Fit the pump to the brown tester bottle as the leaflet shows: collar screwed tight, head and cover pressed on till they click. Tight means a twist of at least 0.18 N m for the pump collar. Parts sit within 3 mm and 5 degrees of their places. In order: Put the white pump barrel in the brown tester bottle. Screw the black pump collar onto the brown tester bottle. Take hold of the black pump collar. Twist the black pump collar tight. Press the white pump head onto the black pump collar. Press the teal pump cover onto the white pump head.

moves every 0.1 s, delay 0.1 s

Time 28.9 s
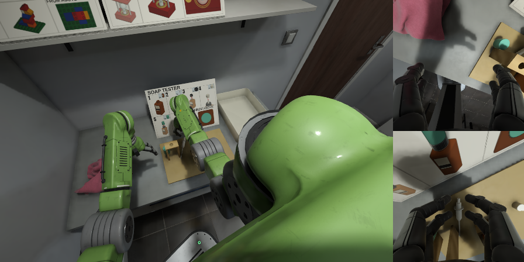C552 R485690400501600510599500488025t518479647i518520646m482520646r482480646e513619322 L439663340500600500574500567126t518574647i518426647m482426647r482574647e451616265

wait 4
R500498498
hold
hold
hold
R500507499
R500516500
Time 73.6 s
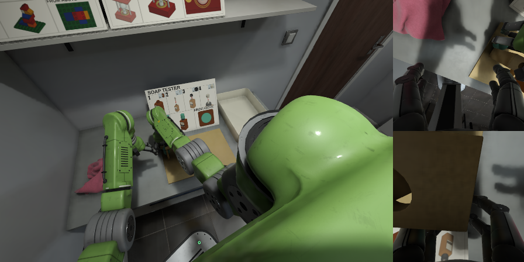C552 R458697382500600500409500458032t518477646i518524646m482508642r482493642e501617320 L439663341500600500574500567126t518574647i518426647m482426647r482574647e451618266

R500489500
R499478502
R499463505
R499452506
R502446506
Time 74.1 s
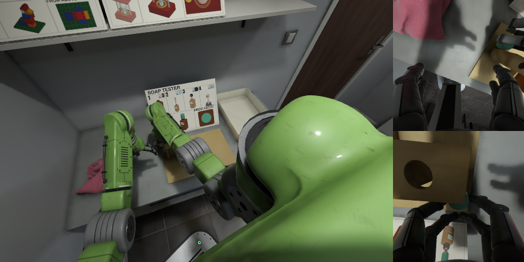C552 R458686384500600500409500458032t518477646i518524646m482507642r482493642e502613320 L440663340500600500574500567126t518574647i518426647m482426647r482574647e451618266

R508446504
R522453498
R537463491
R548472487
R552477485
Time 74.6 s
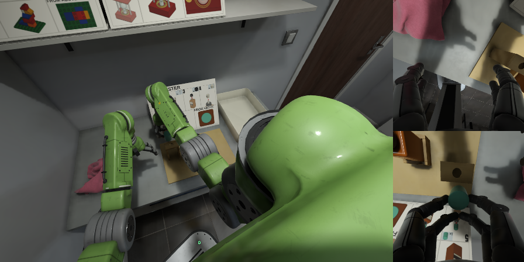C552 R469663383499600501409500458032t518477646i518524646m482507642r482493642e510609315 L440663340500600499574500567126t518574647i518426647m482426647r482574647e451618266

R553480484
R552480484
R551481484
R548484485e518500484
R538491488e513505490
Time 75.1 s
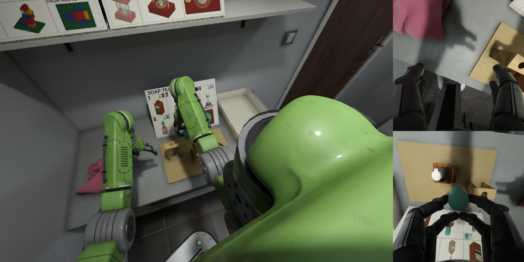C552 R495653376499600501409499458032t518477646i518524646m482507642r482493642e522608304 L439663341500600499574500567126t518574647i518426647m482426647r482574647e450619267

R526498492e508508495 Le500497501
R514500495e503505499
Re501503501
R501501498
hold
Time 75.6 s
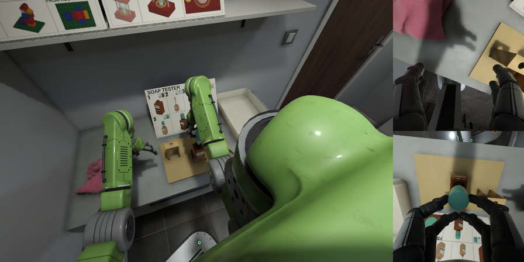C552 R505651374500600500409500458032t518477646i518524646m482507642r482493642e525610302 L439662341500600500574500567126t518574647i518426647m482426647r482574647e450618266

hold
hold
R500502498t500520493i500471488m500489494r500511494
R500506498t500529486i500458477m500477485r500523485
R499509498t500531485i500456475m500476484r500524484
R499511498t500532485i500455475m500476485r500525485
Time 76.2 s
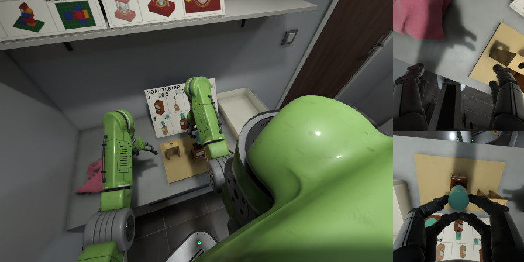C552 R505654374500600500409500458030t518478646i518524646m482505640r482495640e525611302 L439662341500600500574500567126t518574647i518426647m482426647r482574647e450618267

R500513498r500524485
R500514498
R500513498
R500512498
R500510499
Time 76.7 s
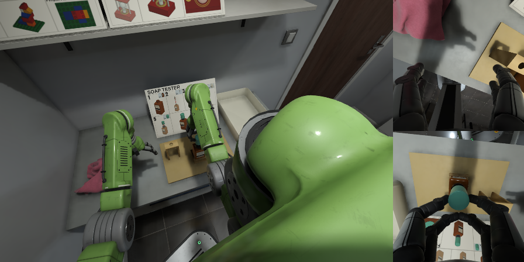C552 R505661374500600500409500458030t518478646i518524646m482505640r482495640e525616301 L439662341500600500574500567126t518574647i518426647m482426647r482574647e450618266

R500508499
R500508499
R500509498
R500511498
R500514499
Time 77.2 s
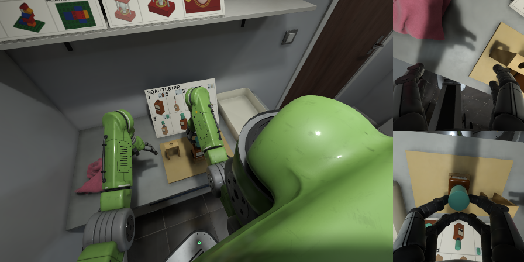C552 R504664375500600501409500458030t518478646i518524646m482505640r482495640e525617302 L439662341500600500574500567126t518574647i518426647m482426647r482574647e450618267

R500514499
hold
R500500498
R500491497
R500488497
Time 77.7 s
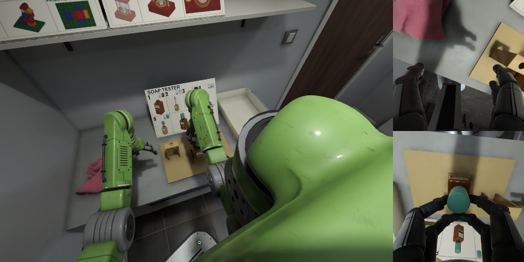C552 R504666374500600499409500458030t518478646i518524646m482505640r482495640e525618301 L439662341500600499574500567126t518574647i518426647m482426647r482574647e450617267

R500487497
hold
hold
R500498499
hold
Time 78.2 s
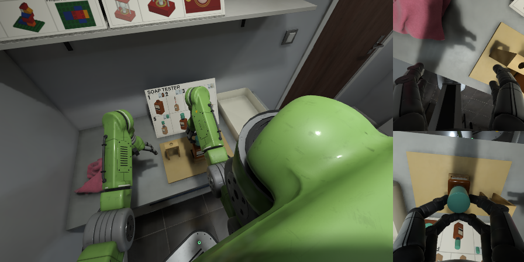C552 R504662374500600500409500458030t518478646i518524646m482505640r482495640e525616301 L439662341500600500574500567126t518574647i518426647m482426647r482574647e450618267

hold
hold
R501500498
R501502498
R500505498
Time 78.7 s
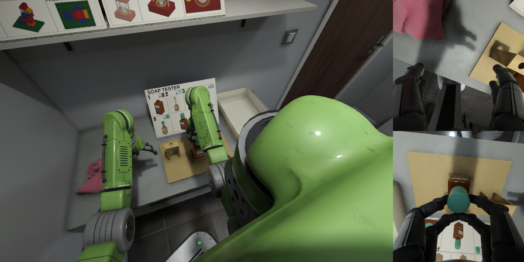C552 R505662374500600500409500458030t518478646i518524646m482505640r482495640e525617301 L439662341500600500574500567126t518574647i518426647m482426647r482574647e450618266

R500507499
R499507499t500525489i500464484m500481489r500519489
R500504499t500509498i500487497m500493497r500507497
R500501498t500499500i500500501m500501500r500499500
Rt500499500i500501500
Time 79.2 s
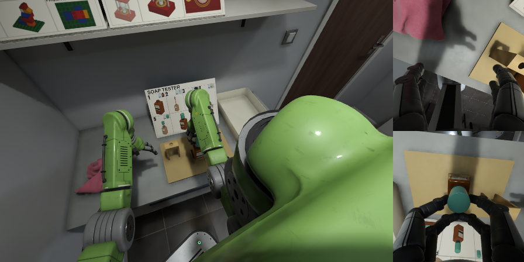C552 R505666374500600500409500458032t518477646i518524646m482506641r482495641e525618300 L439662341500600500574500567126t518574647i518426647m482426647r482574647e450618266

Rt500499500i500501500m500501500r500499500
Rt500499500i500502500m500501500r500499500
Rt500495499i500505499m500508501r500492501
Rt500490500i500509500m500519504r500481504
Ri500507500m500520504r500480504
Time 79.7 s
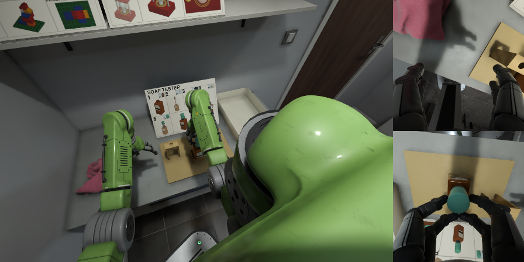C552 R505666374500600500409500458044t518470646i518530646m482515643r482486643e525618300 L439662341500600500574500567126t518574647i518426647m482426647r482574647e450618266

Rt500497500i500503500m500516503r500484503
Rt500502500i500499500m500509502r500491502
Rr500495501
R500499499
Rr500498500
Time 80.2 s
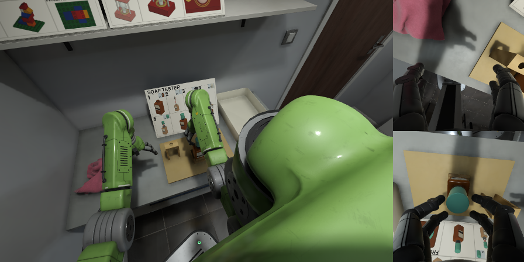C552 R505666374500600500409500458048t518468646i518532646m482531646r482468646e525618300 L439662341500600500574500567126t518574647i518426647m482426647r482574647e450618266

Rm500501500
hold
R500494498e500493501 L500494498e499493501
R500486498e500485501 L500486498e499485501
R500479499e499479501 L500479499e500478501
R500479498e499480502 L500479498e500478501
R500483498e499485502 L500484498e500484502
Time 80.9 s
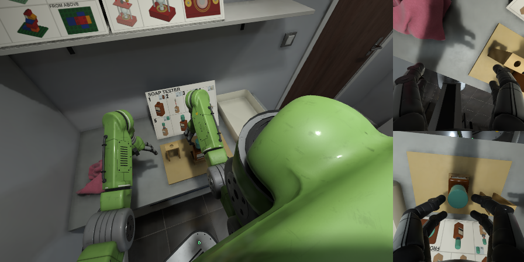C552 R505666374500600500409500458048t518468646i518532646m482532646r482468646e525618300 L439662341500600500574500567126t518574647i518426647m482426647r482574647e450618266

Re499493501 L500493498e500493502
Le500499502
hold
hold
hold
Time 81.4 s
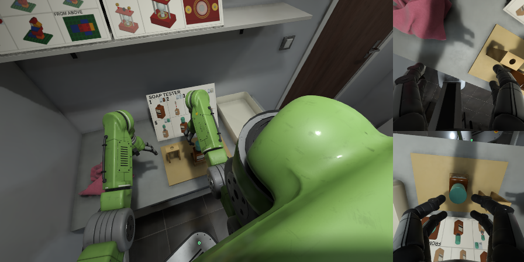C552 R505666374500600500409500458048t518468646i518532646m482532646r482468646e525618300 L439662341500600499574500567126t518574647i518426647m482426647r482574647e450618266

R501491499t500496500i500503500m500504500r500496500
R503483500t500490500i500509500m500509500r500491500
R510476503t500489500i500511500m500511500r500489500
R518475507i500508500m500508500
R527481511r500496500
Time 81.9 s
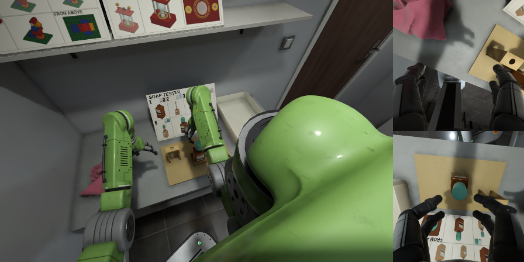C552 R507659375500600500409500458066t518459646i518541647m482541646r482459646e526614302 L439662341500600500574500567126t518574647i518426647m482426647r482574647e450618267

R534490514
R536495515
R536497515
R536497515
R534497514
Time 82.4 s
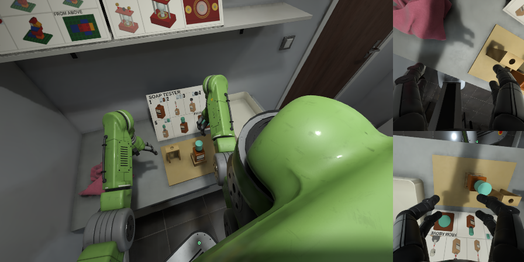C552 R525655383500600500409499458070t518457646i518543646m482543646r482457646e530611308 L439662341500600500574500567126t518574647i518426647m482426647r482574647e450618266

R527498511
R519498507
R510498503
hold
hold
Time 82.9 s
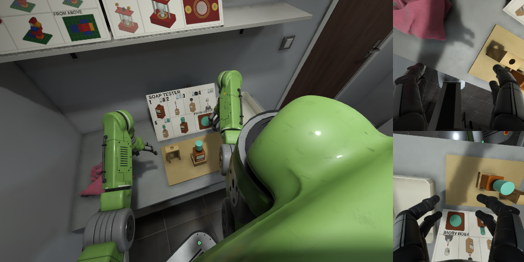C552 R535655388500600500409500458070t518457646i518543646m482543646r482457646e533609312 L439662341500600500574500567126t518574647i518426647m482426647r482574647e450618266

hold
hold
hold
hold
hold
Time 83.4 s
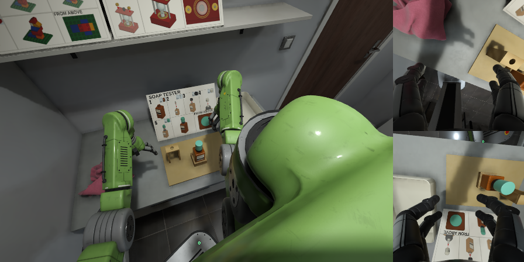C552 R535655388500600500409500458070t518457646i518543646m482543646r482457646e533609312 L439662341500600500574500567126t518574647i518426647m482426647r482574647e450618266

hold
hold
hold
hold
hold
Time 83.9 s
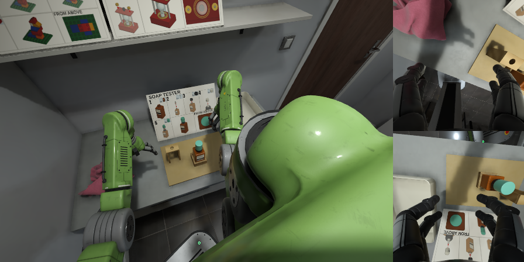C552 R535655388500600500409500458070t518457646i518543646m482543646r482457646e533609312 L439662341500600500574500567126t518574647i518426647m482426647r482574647e450618266

done
